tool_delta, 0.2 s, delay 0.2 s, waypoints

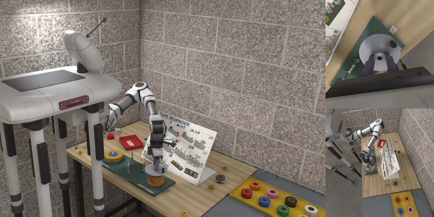R -4 887 1449, 0 100 0, 18 0 -98, 31. Base. Camera 996, 1 36 93, 100 -3 0

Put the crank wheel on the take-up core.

R500500534500500501470 B500500500
